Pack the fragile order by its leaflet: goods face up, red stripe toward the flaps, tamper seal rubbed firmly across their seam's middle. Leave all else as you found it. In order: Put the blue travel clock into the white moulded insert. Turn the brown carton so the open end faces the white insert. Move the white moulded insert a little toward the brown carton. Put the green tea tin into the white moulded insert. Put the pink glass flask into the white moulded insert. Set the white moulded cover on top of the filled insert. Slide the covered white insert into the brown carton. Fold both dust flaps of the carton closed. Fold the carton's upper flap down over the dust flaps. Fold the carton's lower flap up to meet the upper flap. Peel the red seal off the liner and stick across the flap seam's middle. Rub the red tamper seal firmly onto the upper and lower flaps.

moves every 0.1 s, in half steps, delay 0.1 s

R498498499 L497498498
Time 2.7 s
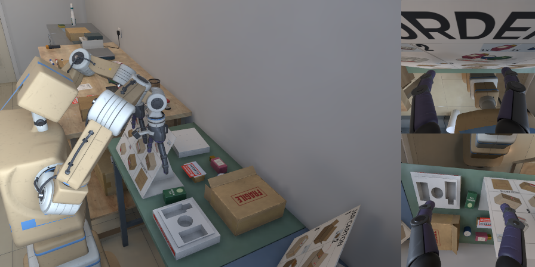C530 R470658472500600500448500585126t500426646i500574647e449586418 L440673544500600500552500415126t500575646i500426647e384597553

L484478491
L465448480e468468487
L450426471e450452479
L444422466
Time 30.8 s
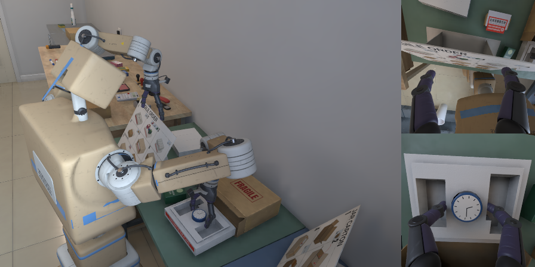C530 R511704450482598488443500582072t500453646i500541647e531610411 L457641537500600500566500425126t500575646i500426647e399571539

R505506504498500499500e497500516
R502510501e499506514
R497508500
R497502500
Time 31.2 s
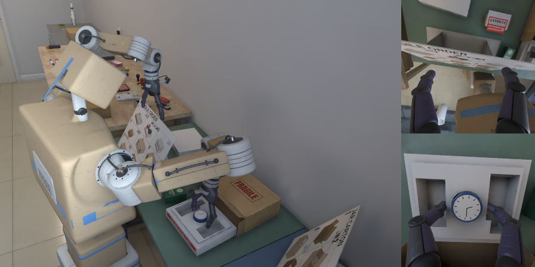C530 R513706451483598487443501582072t500453646i500541647e530610413 L457641537500600500566500425126t500575646i500426647e399571538

hold
hold
hold
Rt500512499i500484498
Rt500504500i500494500
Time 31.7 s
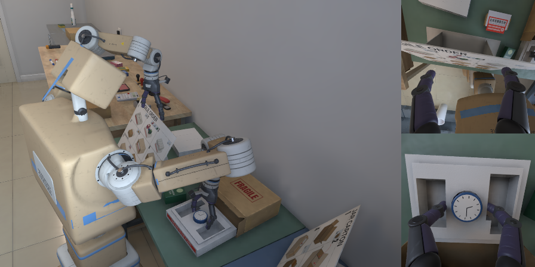C530 R513707451483598488443501582072t500453646i500541647e530611413 L457641537500600500566500425126t500575646i500426647e399571538

Rt500499500i500501500
Rt500497500i500503500
Rt500495500i500505500
Rt500488500i500515500
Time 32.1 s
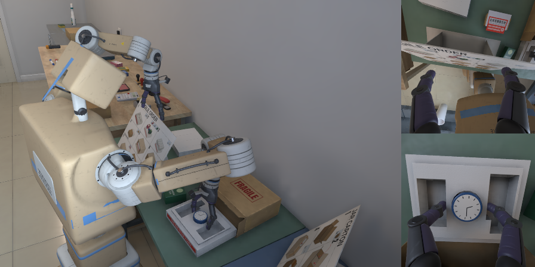C530 R513707451483598488443501582077t500450646i500544647e530611413 L457641537500600500566500425126t500575646i500426647e399571538

Rt500491500i500513500
Rt500497500i500509500
Ri500502499
hold
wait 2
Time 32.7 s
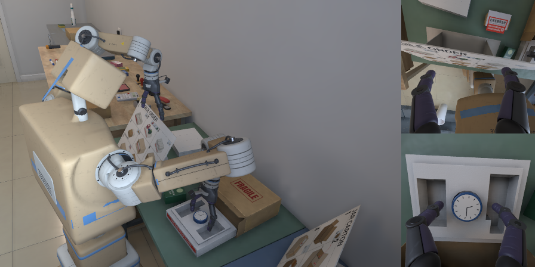C530 R513707451483598488443501582096t500443646i500556647e530611413 L457641537500600500566500425126t500575646i500426647e399571538

R497494500
R497472500
R495446503502496501500t500494500i500506500
R484424516510476500500
R468414533518452500500
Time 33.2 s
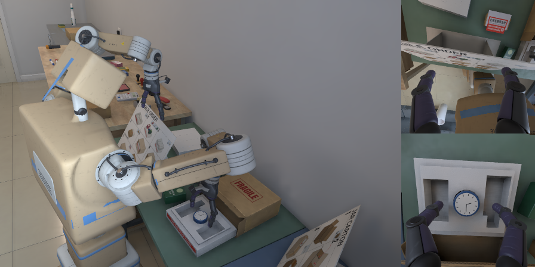C530 R512700452483598488441499581101t500441646i500558647e530608412 L457641537500600500566500425126t500575646i500426647e399571538

R454426553524432499500
R443450567528422497500e479464532
R434472580531416497500i500501500e480474546
R430490585531416494500e480486559
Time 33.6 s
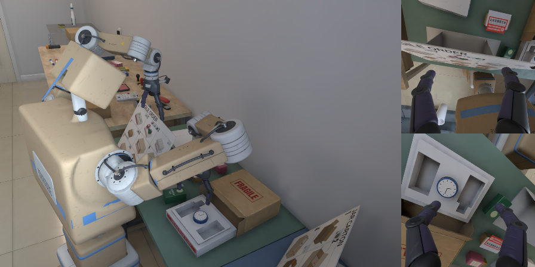C530 R503687463488599499410489543107t500437646i500561647e526599413 L457641537500600500566500425126t500575646i500426647e399571538

R428504588532414490500
R434518580530420486500
R443538567527428486500
R457552550520444488500
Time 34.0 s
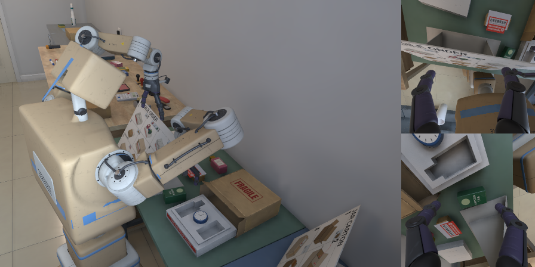C530 R490689481492599514402494484108t500437646i500562647e521597427 L457641537500600500566500425126t500575646i500426647e399571538

R474540528514468493500
hold
hold
hold
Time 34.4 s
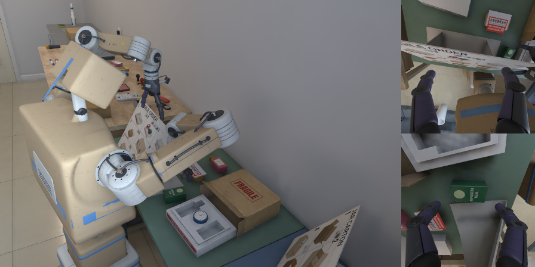C530 R486696486493598519407500464108t500437646i500562647e520602435 L457641537500600500566500425126t500575646i500426647e399571538

hold
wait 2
R500500497
hold
hold
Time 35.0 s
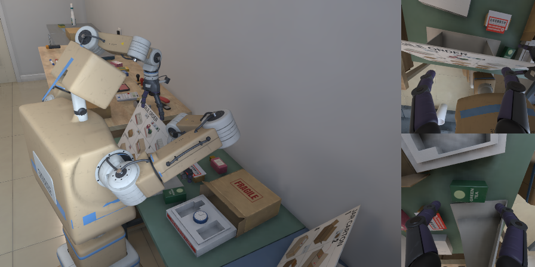C530 R486696486493598520407500464108t500437646i500562647e521602435 L456641537500600500566500425126t500575646i500426647e399571538

hold
R498520499t500503500i500496501
R498542499498498499500t500509501i500487502
R498548499t500504501i500494501e505532519
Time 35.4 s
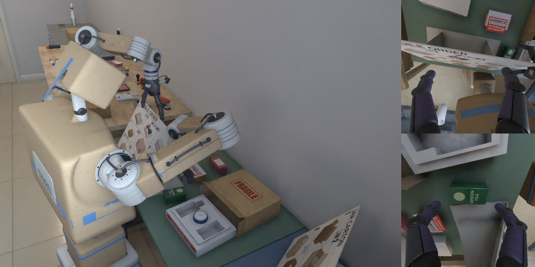C530 R486699486493598519407500464105t500439646i500561647e521603435 L456641537500600500566500425126t500575646i500426647e399571538

R498538499t500499499i500502499e504528514
R498520499e503514505
Rt500497499
R498498499
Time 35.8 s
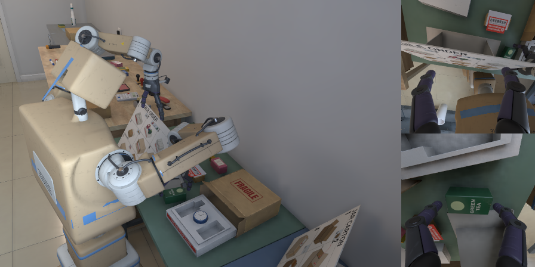C530 R486706486493598519407500463102t500440646i500559647e522609438 L457641537500600500566500425126t500575646i500426647e399571538

Rt500507500i500494500
Rt500515500i500488500
Ri500488500
Rt500508500i500495500
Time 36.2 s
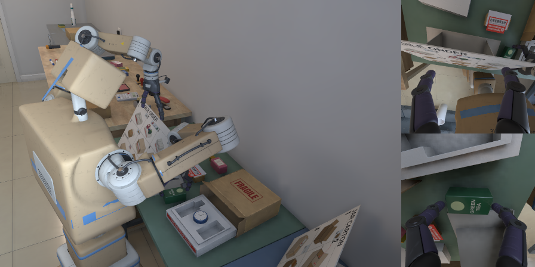C530 R486706486493598519407500464088t500449646i500553647e522609438 L456641537500600500566500425126t500575646i500426647e399571538

Rt500497501i500493501
Rt500507501i500477500
Rt500518500i500463496
Rt500525498i500463494
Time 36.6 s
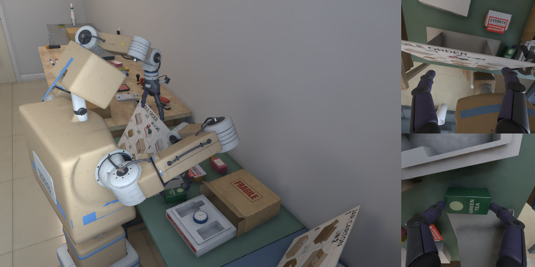C530 R486706486493598519407500464085t500447647i500549647e521609438 L456641537500600500566500425126t500575646i500426647e399571538

Rt500530497i500462492
Rt500530496
hold
Rt500528497
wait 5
R496496499
hold
hold
